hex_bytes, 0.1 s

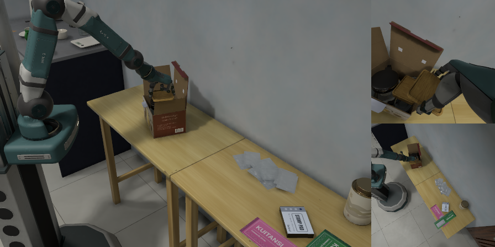R -106 692 1353, -6 96 26, 98 0 22, 60, tips 15 -4 124, 16 97 126, 7 45 62. Base. Camera 923, 0 53 85, 100 1 0

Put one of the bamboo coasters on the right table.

6C08797DE7BD8118BB892800800800800800800800800800800800800
